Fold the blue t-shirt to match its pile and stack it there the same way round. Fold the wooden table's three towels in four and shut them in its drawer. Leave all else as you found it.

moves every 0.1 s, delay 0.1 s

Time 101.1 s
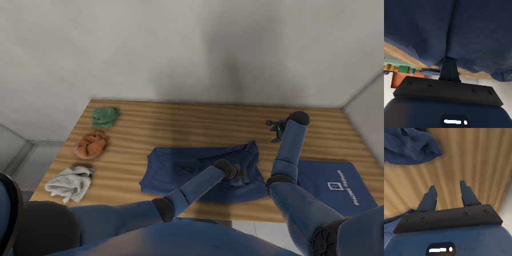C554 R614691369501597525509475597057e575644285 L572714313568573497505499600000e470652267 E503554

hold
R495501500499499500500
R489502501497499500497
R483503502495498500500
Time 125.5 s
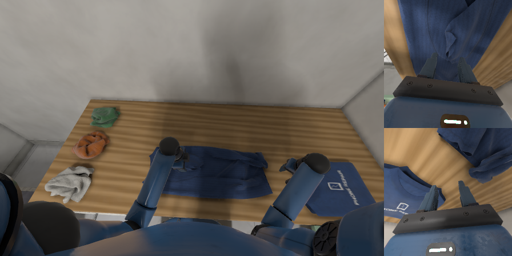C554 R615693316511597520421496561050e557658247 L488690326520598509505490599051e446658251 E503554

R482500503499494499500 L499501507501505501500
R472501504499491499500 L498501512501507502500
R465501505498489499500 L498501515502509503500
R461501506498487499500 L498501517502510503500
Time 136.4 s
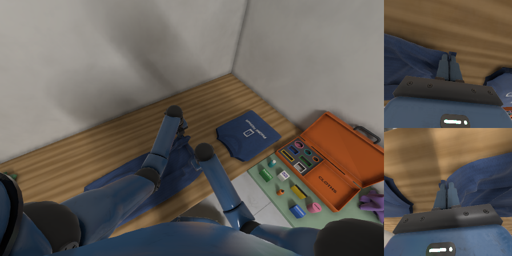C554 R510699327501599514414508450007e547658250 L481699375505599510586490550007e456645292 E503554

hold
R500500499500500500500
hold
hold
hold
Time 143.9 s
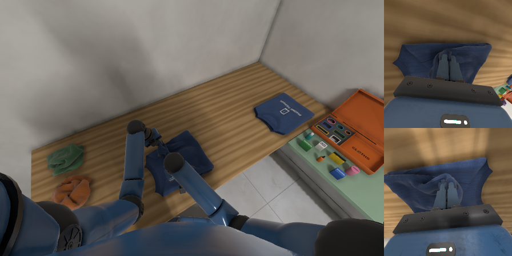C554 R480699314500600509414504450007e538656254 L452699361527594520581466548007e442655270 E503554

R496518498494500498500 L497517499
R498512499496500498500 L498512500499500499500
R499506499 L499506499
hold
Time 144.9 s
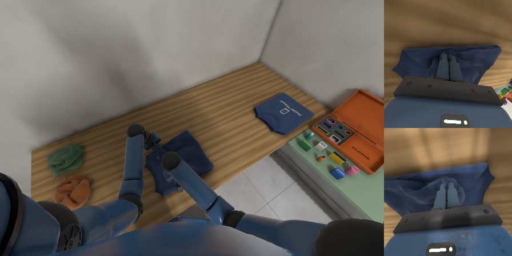C554 R478706313503600501414503449007e535655257 L451706360530594518581466548007e442655271 E503554

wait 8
R498500498499500501500 L498500499
R496500496498500502500 L496500496499500501500
R493500494498500503500 L493500493
R491500492498500504500 L490499491499500502500
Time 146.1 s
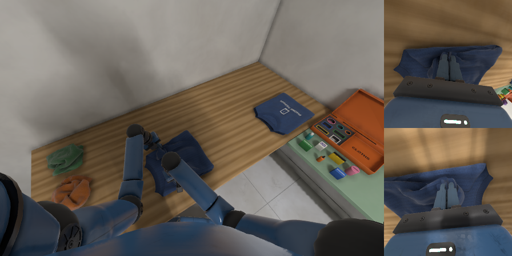C554 R478706312501600500414501449007e535655257 L450706360529594517581467548007e442655270 E503554

R490500490497500505500 L489499491499500502500
R490499491497500505500 L490500491499500502500
R491500492497500504500 L491501491499500502500
R491502492497500504500 L491502492499500502500
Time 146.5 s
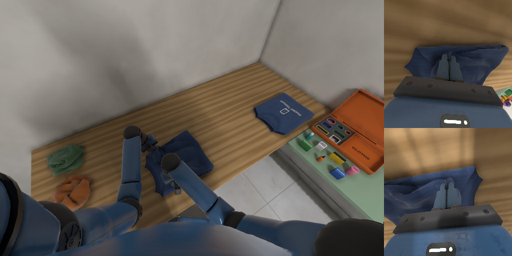C554 R473706309495600497414494449007e535655257 L446706356526595515582470548007e441656268 E503554

R491505492498500504500 L491505492498500503500
R492507491498500504500 L491507492498500503500
R493507493498500503500 L493507494499500502500
R495505496498500502500 L495505496499500502500
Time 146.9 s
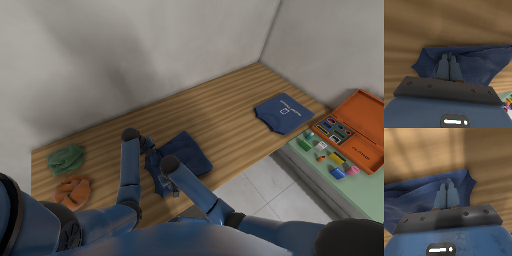C554 R470708305489599493414487450007e535655256 L442708352523597513583474549007e441656266 E503554

hold
hold
hold
L500500500
R500501499
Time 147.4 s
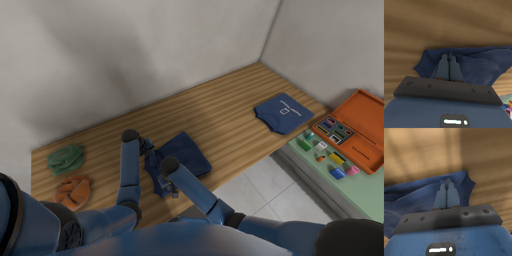C554 R468710304487599492415485450007e535655256 L441709351521597512584476549007e441656265 E503554

hold
R500500499500500500531 L500500500500499500531
L499500500
R499499499 L499499500500500501500
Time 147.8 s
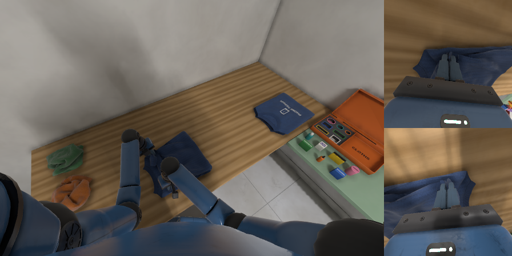C554 R468710304487599492415485450007e535655256 L441709351521597512583476550007e441656265 E503554

L499499499499500502500
R498499500 L499499499
R499499500 L499499499499500501500
R499499499 L499499500499500502500
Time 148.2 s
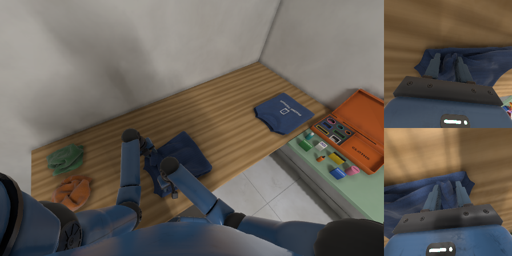C554 R468710304487599492415485450038e535655256 L440709351519597511584478550038e441656265 E503554

R499499499 L499499500
R498498499 L499498499499500501500
R495496497500500501500 L496496497499500502500
R491493495499500503504 L492494495499500502504
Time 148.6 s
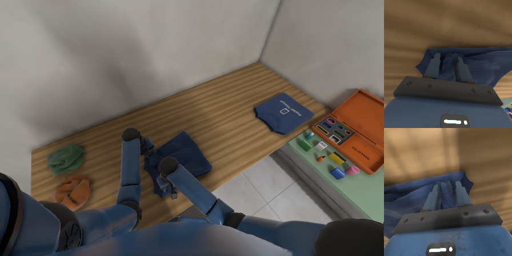C554 R467709304487599492415485450038e535655256 L440708350517598510584480550038e441656266 E503554

R489489493498500503500 L488491493499500502500
R489486494498500503507 L486488492498500503507
R494485497 L486487491498500504500
R499485500501499501503 L487486492498499504510
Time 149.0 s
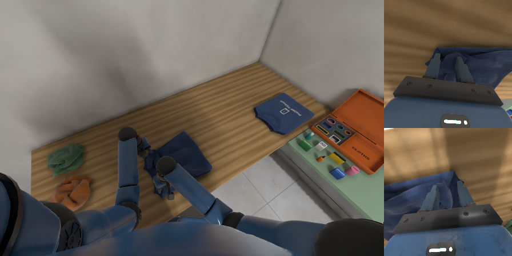C554 R463704301483598490415480451045e534655256 L434704347513599508585485551043e441656265 E503554

R503485503502497501500 L487486493498497504500
R506485506503496502500 L488487494499495504500
R508485510504495502500 L488488494500493505500
R511486512506494502505 L488488495501492505505
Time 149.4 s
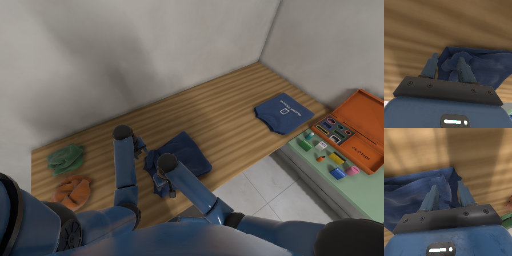C554 R464697303481598493418480446048e534655256 L429698344506600507583491556048e441656264 E503554

R515486515507492502500 L489488496501491505500
R519487518508491502500 L490488497502489505500
R522488520509491502500 L492489498503488504500
R524489521509492501504 L494491499503489504503
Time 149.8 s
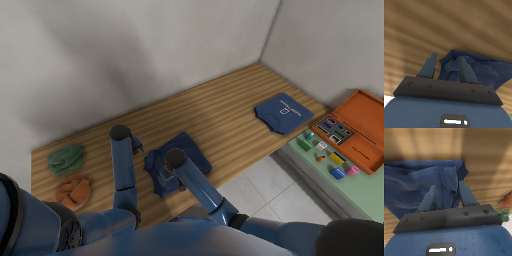C554 R472691310478598501426484434053e538656255 L424693343498599510574495568053e441657262 E503554

R521491519508493500500 L496493499502491503500
R516494515506495500500 L497495500502493502500
R509497508503497500500 L498498500501496501500
R503499503
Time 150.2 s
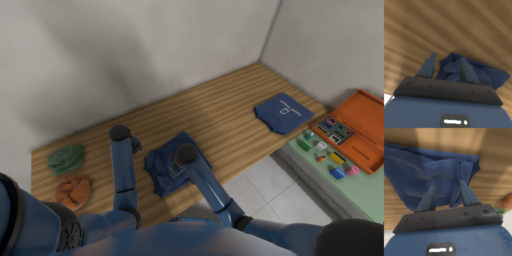C554 R480688318477597509433491426057e541657254 L422690343492599513565495576056e441657261 E503554

hold
L500499500
R501500500
R507500504501497499500 L503499502501498500500
R515500509502494497500 L506500503501496499500
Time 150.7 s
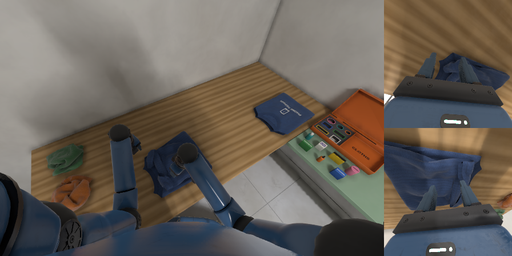C554 R480688318477597509433491426057e541657254 L422690343492599512564495576056e441657261 E503554

R523501515503491495500 L509500504501494498500
R528502520504489494500 L512500505501492498500
R532502522505487494500 L515500505501490498500
R534502523504485493500 L517500505501489498500
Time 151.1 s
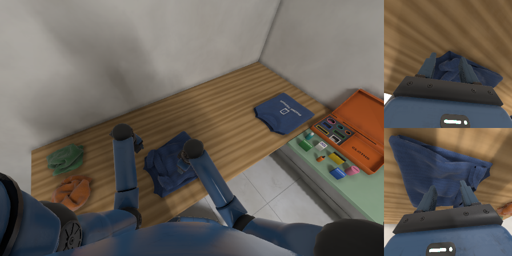C554 R490688324482598511443499418057e542657255 L426690344493599513557493582056e442657262 E503554

R535502523504485493500 L519499504502489497500
R533501522504486493500 L519499504502489497500
R531501521503486493500 L520500504501488497500
R530501521502485494500 L521500504501488497500
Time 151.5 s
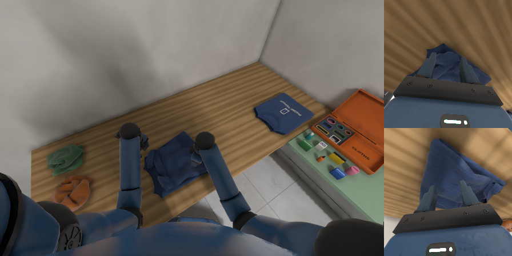C554 R504689334489598513463508407057e544656258 L434690346495599515542489590056e443657262 E503554

R528502521502485495500 L522500503501488497500
R527502519502486495500 L523500503501488497500
R525501518501486495500 L524500502501487497500
R524501518501486496500 L525500502501487497500
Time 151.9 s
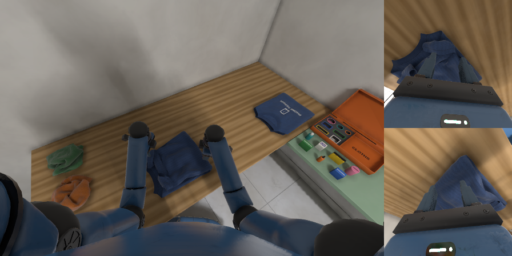C554 R517690343494599514486513402057e545655262 L444690348496599515524486596056e444657263 E503554

R523501518501486496500 L526500501501487497500
R522501518500485496500 L528500499500486496500
R522501517500485496500 L530500497500486496500
R521501517500486497500 L532501496500486496500
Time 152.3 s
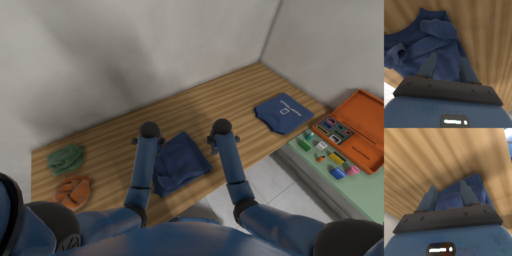C554 R528691351497599513509514401057e546654268 L455690348498599516503485599056e446657264 E503554

R520501516500486497500 L533501494499485496500
R520501516500486497500 L535501493499485496500
R519501516500486497500 L537501492499485496500
R518501516499486497500 L538501491499484496500
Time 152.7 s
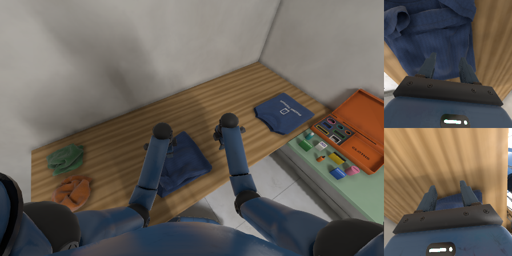C554 R537691359498599512531512406057e548652274 L470691346499599514480486597056e449656264 E503554

R517501516499486497500 L540502489498483496500
R516501515500486497500 L541502488498484496500
R516501514500487497500 L543502488498483496500
R514501514499487497500 L543501487498483496500
